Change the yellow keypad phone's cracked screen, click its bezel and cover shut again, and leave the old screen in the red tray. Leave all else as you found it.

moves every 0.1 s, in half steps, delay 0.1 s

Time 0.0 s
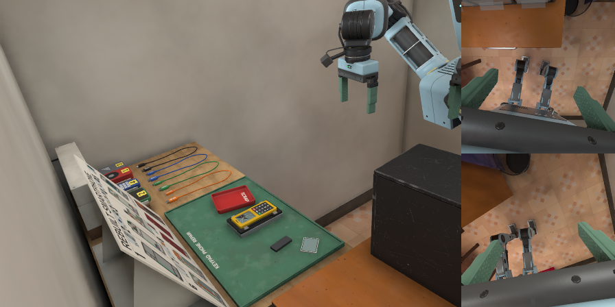C528 R577600484500600501469499595110e619551548 L614591411501600500469500595110e640561344

hold
B500499502
B500495508
B501491515
B501486523
B501481530
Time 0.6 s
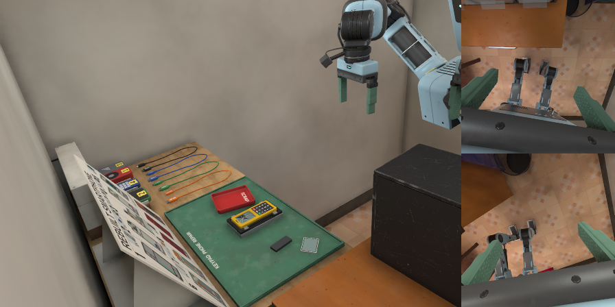C528 R575600483500600501466499594110e616551547 L615591411500600500466500594110e642561344

B502477538
B502474544
B503471549
B503468553
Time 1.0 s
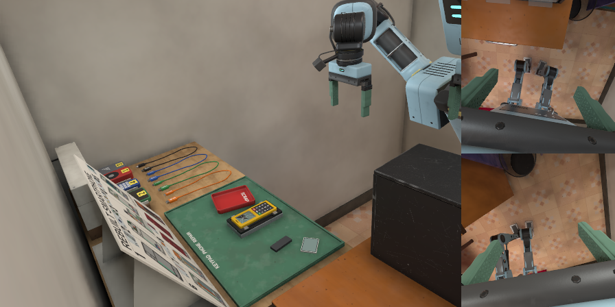C528 R569600478500600501457499590110e603551547 L616591411500600500456500590110e650561347

B503465557
B503464560
B504463562
B504462563
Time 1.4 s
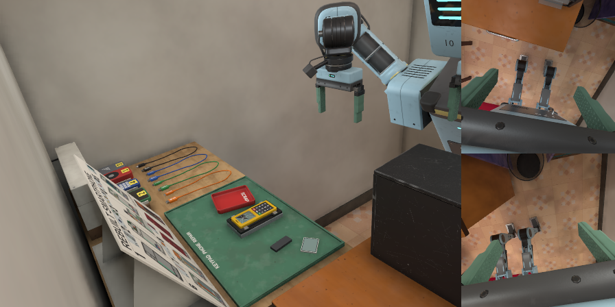C528 R559600470500600501442499582110e581551543 L617591411500600500442500581110e662561354

B504462563
B504463562
B504464559
B503466557
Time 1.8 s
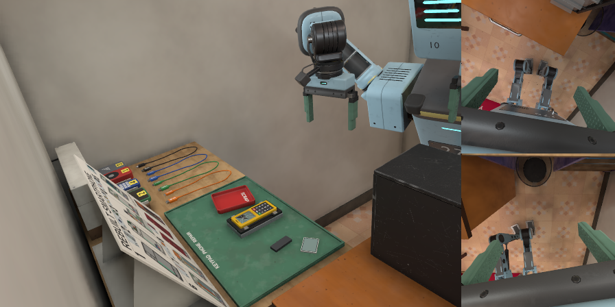C528 R551600458500600501428499569110e559551534 L618591412500600500428500569110e673561364

B503468553
B503471548
B502475542
B502479536
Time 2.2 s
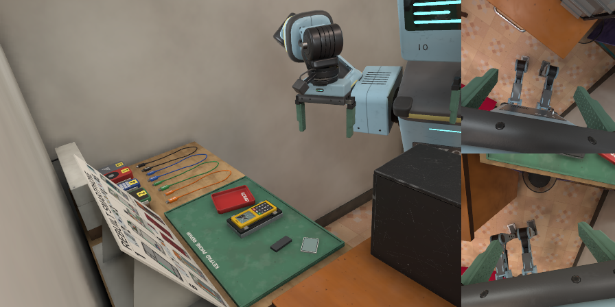C528 R545600447500600501418499557110e541551523 L619591412500600500418500557110e681561373

B501483529
B501487522
B500491515
hold
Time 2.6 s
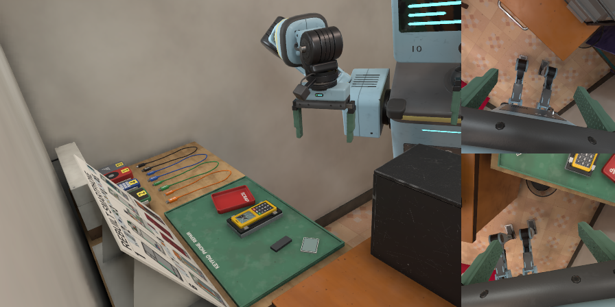C528 R543600440500600501413499549110e532551516 L620591412501600500413500549110e685561379

hold
hold
hold
hold
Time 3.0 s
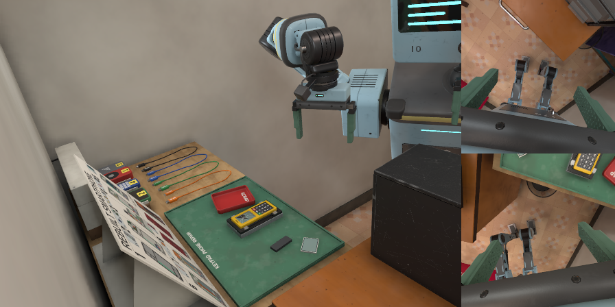C528 R543600440500600501412499548110e531551515 L620591412500600500412500548110e685561380

R486508498500506500500
R469518497498512498500
R448530494498518498500
R432538493500522500500
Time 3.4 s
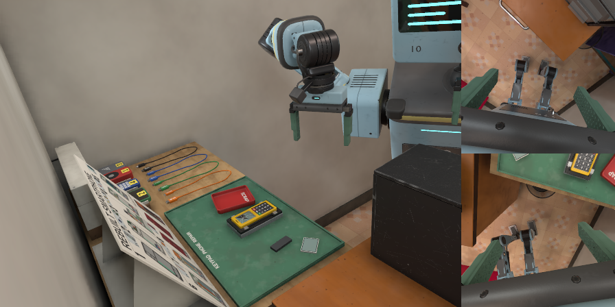C528 R540601439500600500414500552110e530552515 L620591412500600500412500548110e685561380

R423544491500528500500
R419546491500530500500
R417546492500530500500
R415546492500530502500
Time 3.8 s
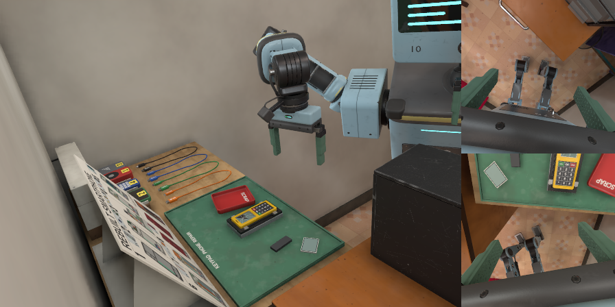C528 R524610438501600500426501567110e525557515 L620591412501600500412500548110e685561380

R417546492500528502500
R423542491500526500500
R438534492500522500500
R455526495500518502500
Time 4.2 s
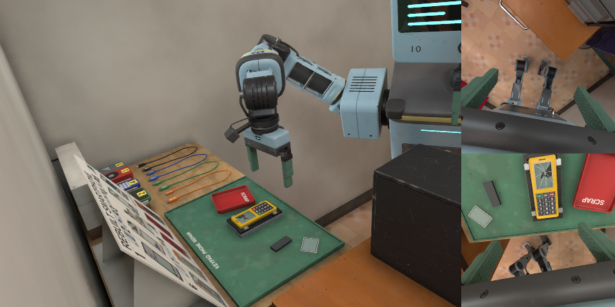C528 R507620436501600500442500581110e522561511 L620591412501600500412500548110e685561380

R477514498
hold
R500500500498500500500
hold
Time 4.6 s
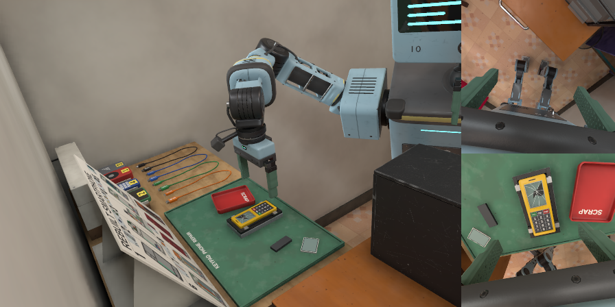C528 R501624435500600501448500586110e520563509 L620591412501600500412500548110e685561380

R500500500
R498502498500500500460
R491516497500500500460
R481534497500500500460
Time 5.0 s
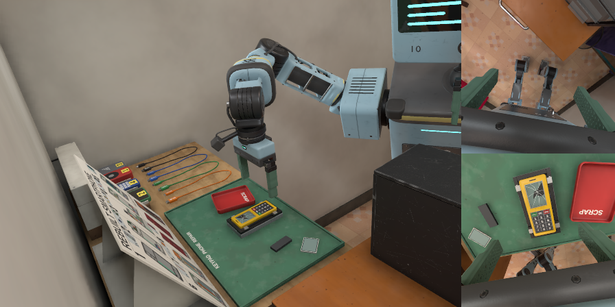C528 R501624435500600500449500586109e520563510 L620591412501600500412500548110e685561380

R475556496500500500463
R475568496
R484560499
R492544499
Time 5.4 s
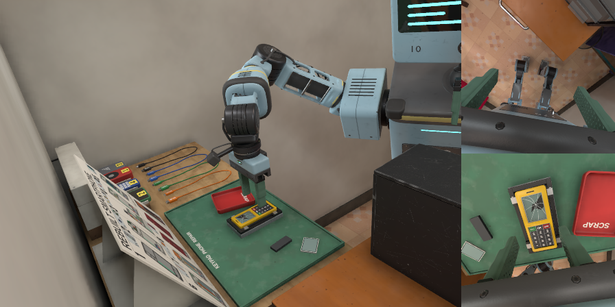C528 R496634434500600500448500586058e518567508 L620591412501600500412500548110e685561380

R498522498
R500508500
R500500500
hold
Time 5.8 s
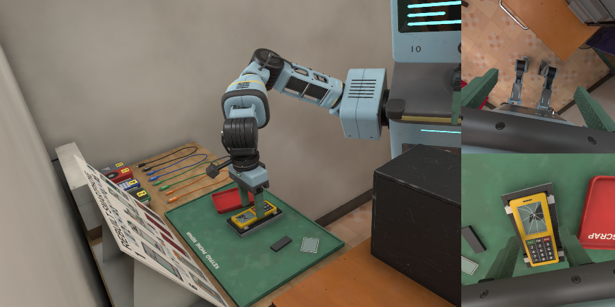C528 R495640434500600500448500586058e516569507 L620591412501600500412500548110e685561380

R500500500
R500508500
R502518498
R502518500
R500512500
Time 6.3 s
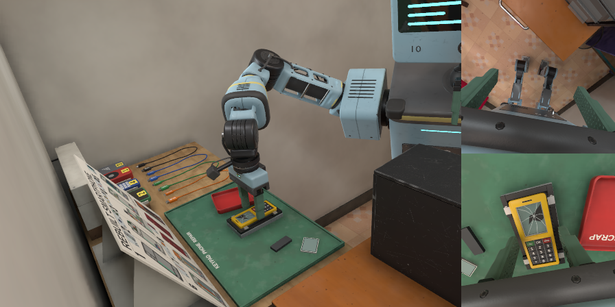C528 R495642434500600500448500586058e516570507 L620591412501600500412500548110e685561380

R500506500
hold
hold
R500500500500500500477
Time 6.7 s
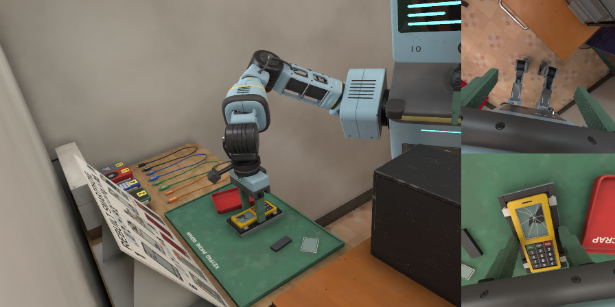C528 R495644434500600500448500586058e516570506 L620591412501600500412500548110e685561380

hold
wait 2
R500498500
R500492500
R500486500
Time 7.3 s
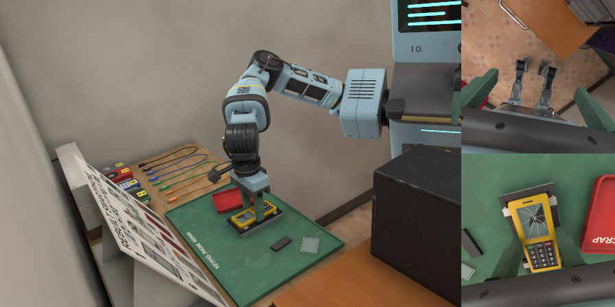C528 R495644434500600500448500586047e516570506 L620591412501600500412500548110e685561380

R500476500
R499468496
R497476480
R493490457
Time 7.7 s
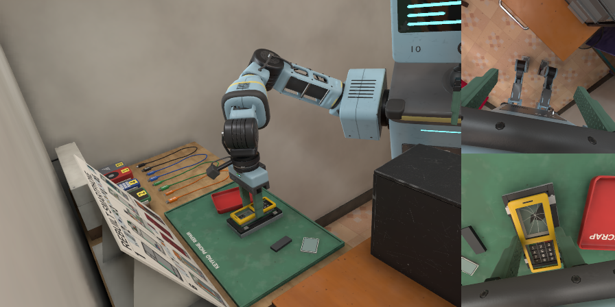C528 R495640434500600499448501586047e516569507 L620591412501600500412500548110e685561380

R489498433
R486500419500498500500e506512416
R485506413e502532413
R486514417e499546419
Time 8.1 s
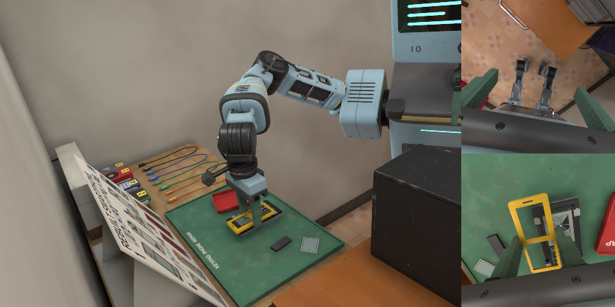C528 R493639421500600500448500585047e518570493 L620591412501600500412500548110e685561380

R490534439e494550442
R494548464e490546467
R496544487
R497530496
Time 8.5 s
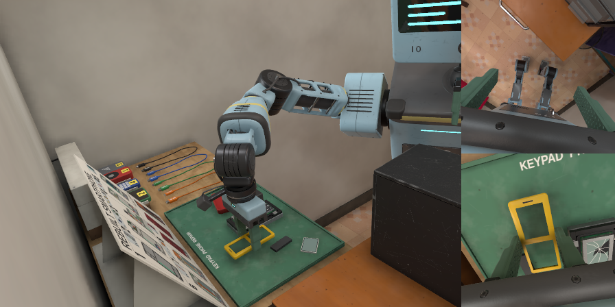C528 R491645408500600500448500585047e517580479 L620591412501600500412500548110e685561380

R500514500
hold
hold
R502504500502500498510
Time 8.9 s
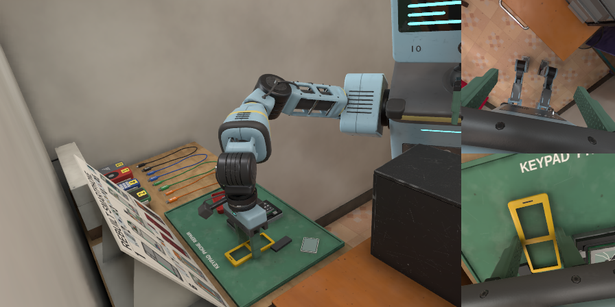C528 R490649407499600500448500585047e516581479 L620591412500600500412500548110e685561380

R502504500502500498509
hold
hold
R500502502
R500492502
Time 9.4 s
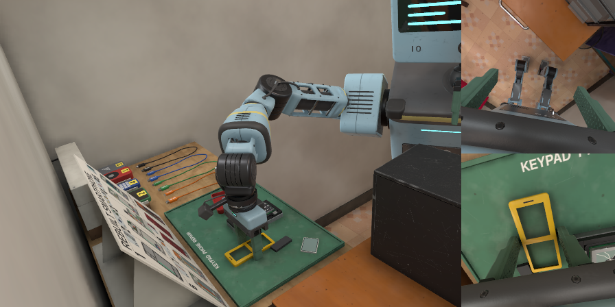C528 R491649407500600500448499585056e517581478 L620591412501600500412500548110e685561380

R500480502498500498494
R499462506498500500500
R499452516
R499460545
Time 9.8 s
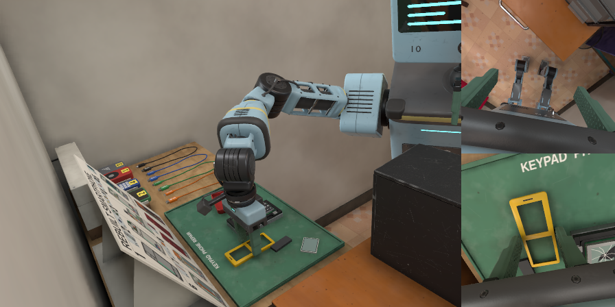C528 R490645408500600500448500585050e517580480 L620591412501600500412500548110e685561380

R496476574
R494490586
R496498582
R498506563
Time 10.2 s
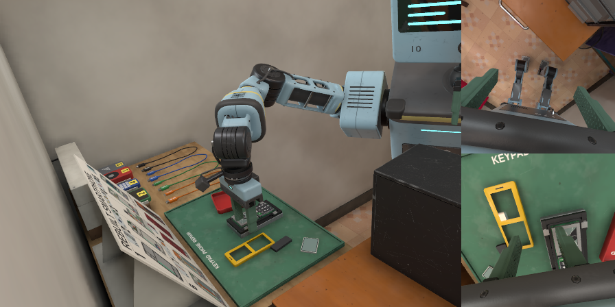C528 R490639421500600499448500585050e514576494 L620591412501600500412500548110e685561380

R499510541
R499508520
hold
hold
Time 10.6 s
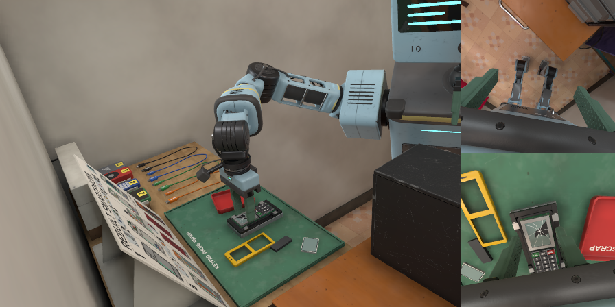C528 R490640431500600499448500585050e512578504 L620591412501600500412500548110e685561380

hold
R500510500
R500518500
R498518500
